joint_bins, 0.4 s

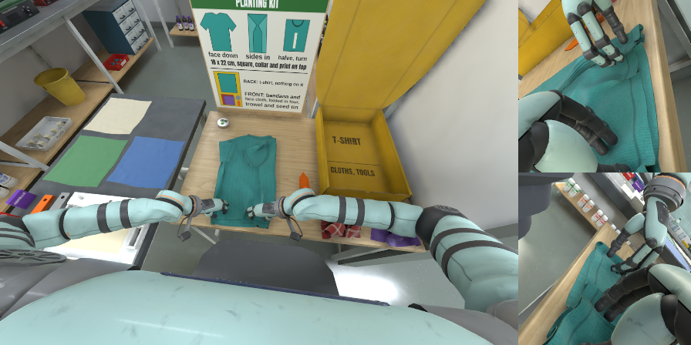R joints 42 35 -79 110 55 -39 8, 275 36 801, 1 17 -99, 7 98 17, 33, tips 13 17 105, 18 63 105, 3 63 105. L joints 14 65 -59 127 40 -42 27, 276 178 797, 1 -1 -100, -57 82 -2, 20, tips 13 -23 104, 17 -55 105, 4 -55 105. Torso joints 303. Base. Head 7 55. Camera 97 9 1416, 51 7 -86, 12 -99 -1

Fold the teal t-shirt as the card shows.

127 135 127 132 129 132 125 111 128 127 128 128 128 128 128 128 128 129 133 127 125 130 136 123 63 128 128 128 128 128 128 128 128 128 128 128 128 128 128 128
